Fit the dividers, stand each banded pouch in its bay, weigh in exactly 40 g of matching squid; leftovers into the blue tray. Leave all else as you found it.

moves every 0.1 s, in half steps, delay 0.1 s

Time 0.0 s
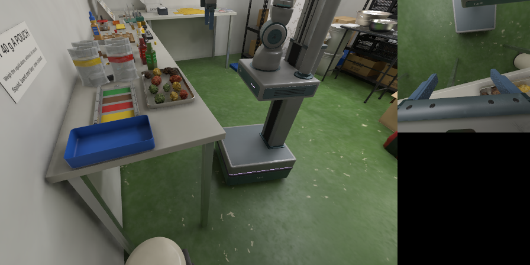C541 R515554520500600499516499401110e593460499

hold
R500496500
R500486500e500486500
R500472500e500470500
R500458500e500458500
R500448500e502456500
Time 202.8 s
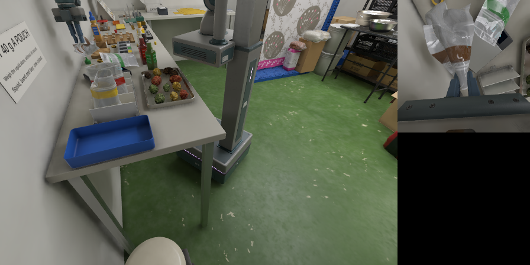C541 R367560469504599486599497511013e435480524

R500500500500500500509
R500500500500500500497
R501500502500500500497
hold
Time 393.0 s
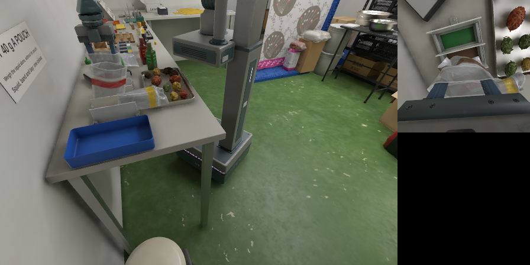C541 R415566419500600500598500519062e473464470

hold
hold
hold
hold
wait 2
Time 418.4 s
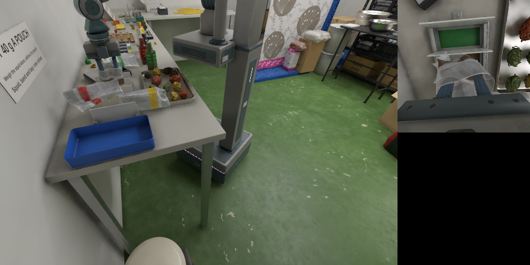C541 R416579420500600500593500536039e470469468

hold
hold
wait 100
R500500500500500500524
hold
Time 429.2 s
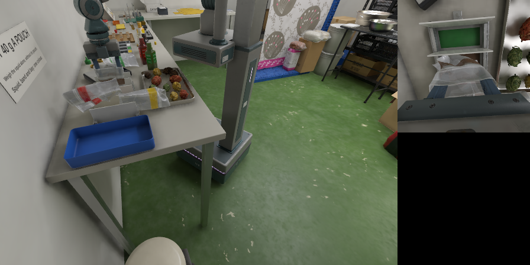C541 R416579420500600500593500536062e470470468

R511494505
R515494506
R513494505
R509496504
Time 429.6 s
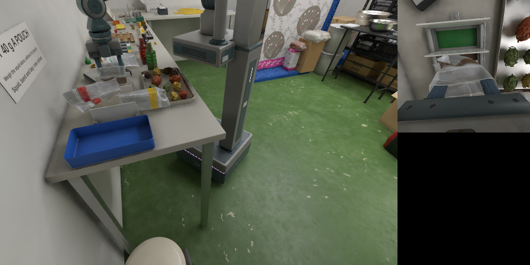C541 R418578421500600500593500536062e471468468

R504498501
hold
hold
hold
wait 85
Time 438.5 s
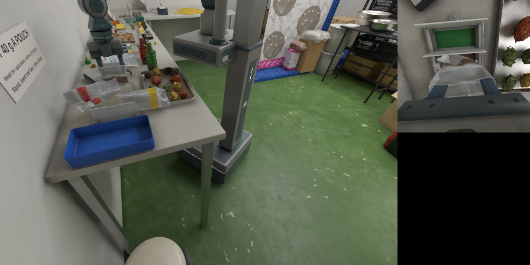C541 R419578421500600500593500536062e472467468

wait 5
R509500504
R519498507
R525496508
R521496506
R510500503502500494500
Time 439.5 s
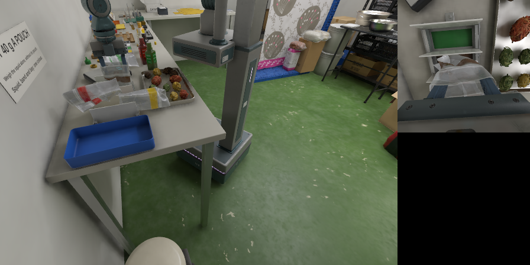C541 R422577422500600500593500536062e473465469

R496504499503500488500
R488504497506500485500
R487504495506500485500
R489504495505500487500
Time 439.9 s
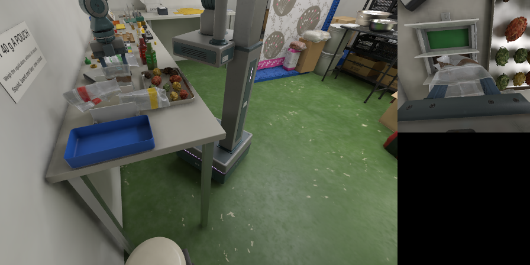C541 R423578422505600501593495536062e471467469

R488504497504500486500
hold
hold
hold
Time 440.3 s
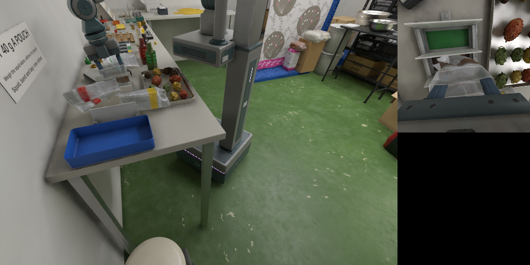C541 R420579421515599505592484535062e466473468

hold
hold
hold
R500500500
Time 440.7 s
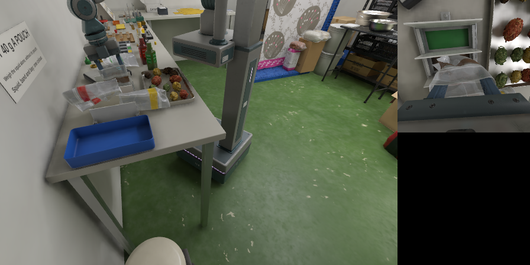C541 R420579421515599505592485535062e466473468

hold
hold
hold
hold
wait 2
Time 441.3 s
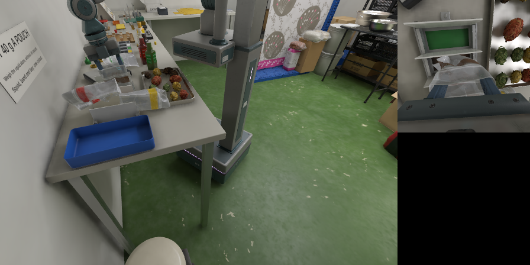C541 R420579421515599505592485535062e466473468

hold
hold
hold
hold
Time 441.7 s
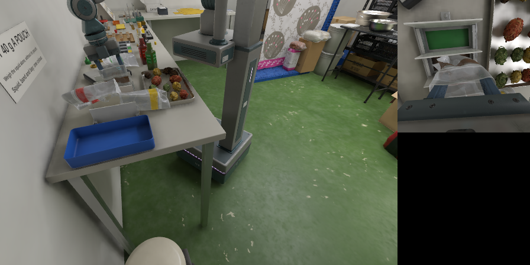C541 R420579421515599505592485535062e466473468

hold
hold
hold
hold
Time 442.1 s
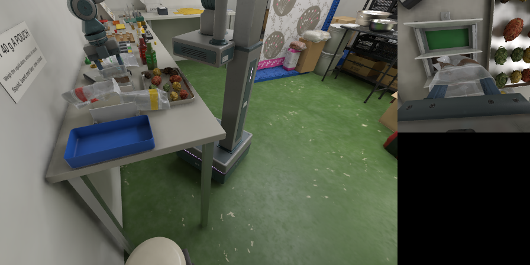C541 R420579421515599505592485535062e466473468

hold
hold
hold
hold
hold
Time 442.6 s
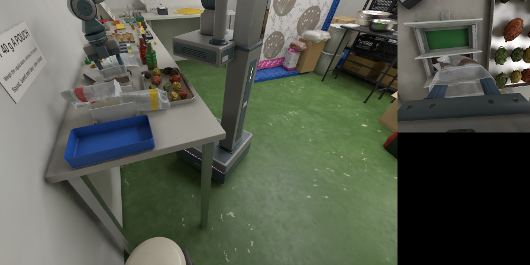C541 R420579421515599505592485535062e466473468

hold
hold
hold
hold
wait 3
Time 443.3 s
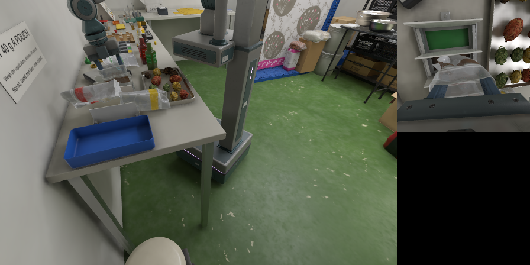C541 R420579421515599505592485535062e466473468

hold
hold
hold
hold
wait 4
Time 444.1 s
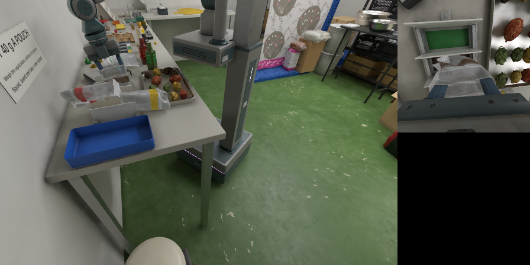C541 R420579421515599505592485535062e466473468

hold
hold
hold
hold
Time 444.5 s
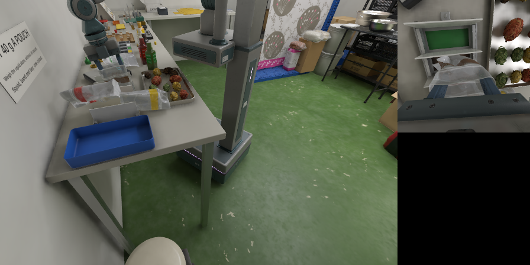C541 R420579421515599505592485535062e466473468

hold
hold
hold
hold
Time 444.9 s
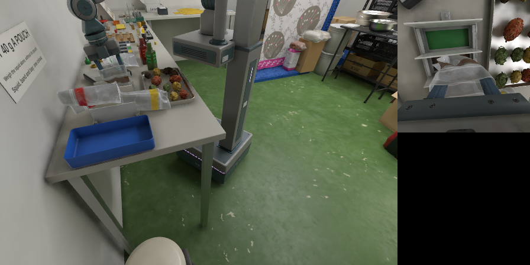C541 R420579421515599505592485535062e466473468

hold
hold
hold
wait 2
R498504499
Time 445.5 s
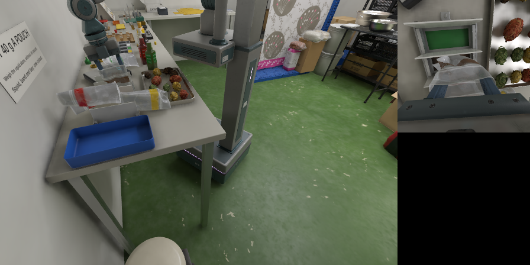C541 R420579421515599505592485535062e466473468

R496510499500500500490
R496508499500500500490
R498504499500500500490
R499500502500500500495
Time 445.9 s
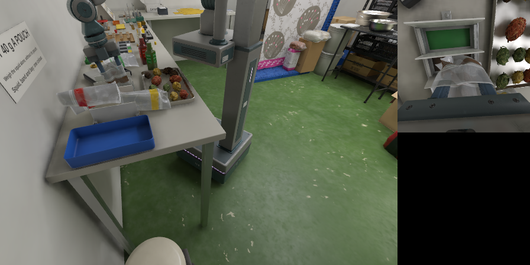C541 R419580421515599505592485535049e465474468

hold
hold
R500500500500500500490
R500500500500500500490
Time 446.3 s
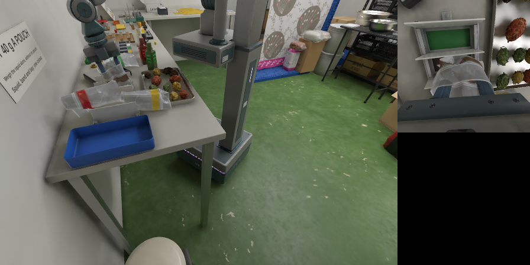C541 R419580421515599505592485535037e465474468

R500500500500500500490
R502500501500500500490
hold
R500498500500500500504
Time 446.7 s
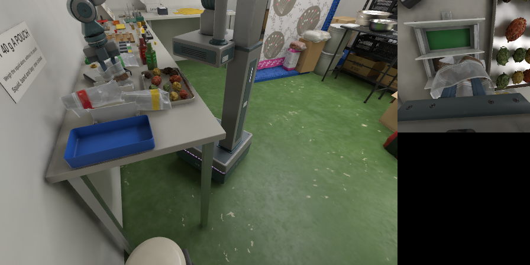C541 R419580421515599505592485535027e465474468

hold
hold
hold
hold
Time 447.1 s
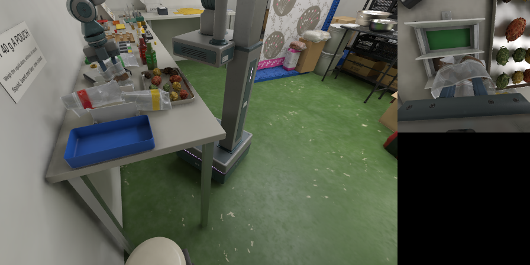C541 R419580421515599505592485535031e465474468

hold
hold
hold
hold
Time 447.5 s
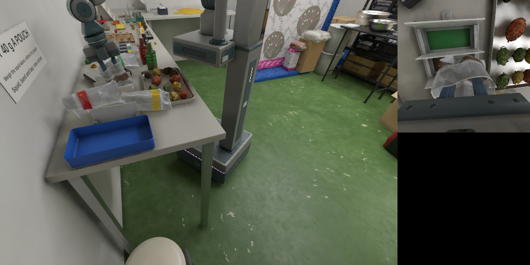C541 R419580421515599505592485535031e465474468

hold
hold
hold
hold
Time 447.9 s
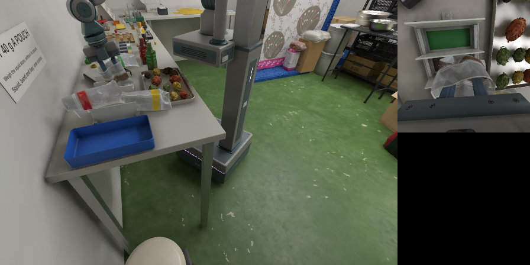C541 R419580421515599505592485535031e465474468

hold
hold
hold
hold
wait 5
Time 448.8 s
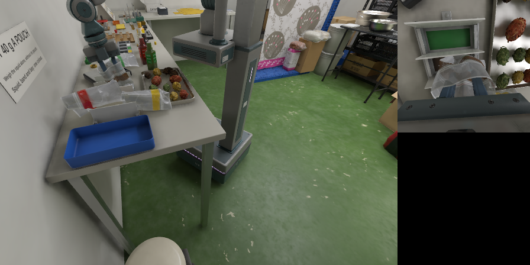C541 R419580421515599505592485535031e465474468

hold
hold
hold
hold
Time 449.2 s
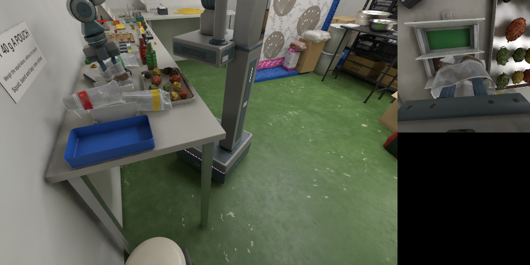C541 R419580421515599505592485535031e465474468

hold
hold
hold
hold
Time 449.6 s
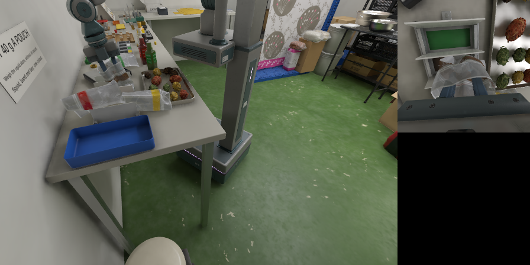C541 R419580421515599505592485535031e465474468

hold
hold
hold
hold
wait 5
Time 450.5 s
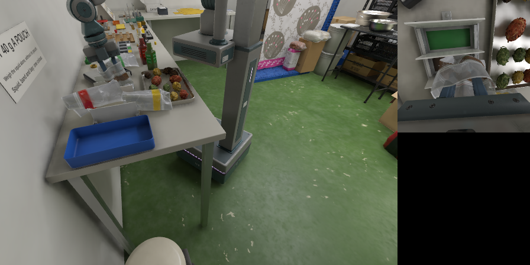C541 R419580421515599505592485535031e465474468

hold
hold
hold
hold
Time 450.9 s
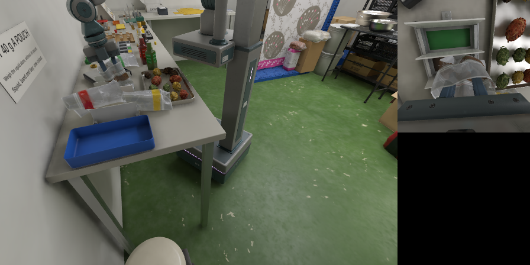C541 R419580421515599505592485535031e465474468

hold
hold
hold
hold
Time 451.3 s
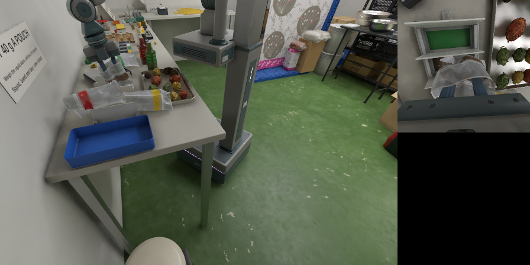C541 R419580421515599505592485535031e465474468

hold
hold
hold
hold
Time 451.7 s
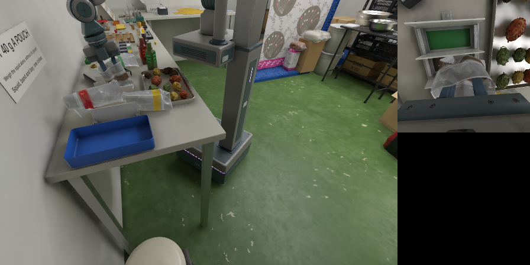C541 R419580421515599505592485535031e465474468

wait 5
R502500501500500500486
hold
hold
hold
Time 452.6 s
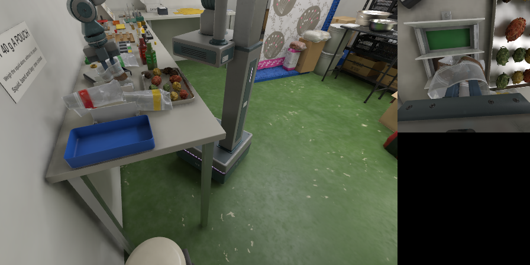C541 R419580421515599505592485535017e465474468

hold
hold
hold
hold
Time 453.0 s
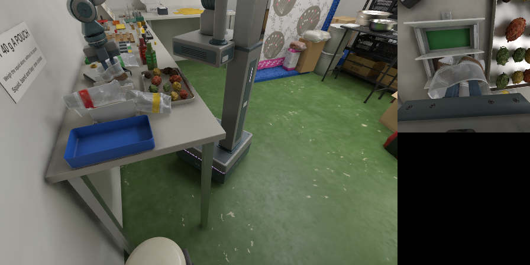C541 R420580421515599505592485535017e465474468

hold
hold
hold
hold
